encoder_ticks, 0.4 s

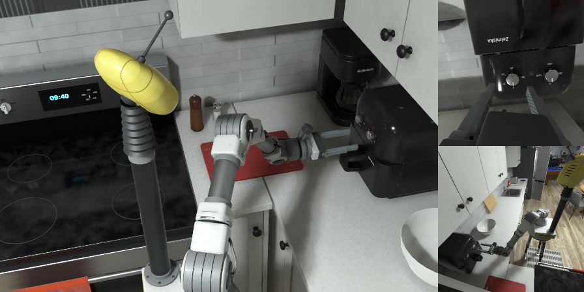R joints -67 60 -16 84 -109 62 -18, 569 471 1138, 100 0 0, 0 98 20, 54. Torso joints 413. Camera -73 -763 2207, 14 77 -63, 98 -21 -4
1285,2729,1871,2998,807,2750,1849,54,413

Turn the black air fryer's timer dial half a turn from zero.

1303,2743,1867,2962,803,2730,1835,54,413
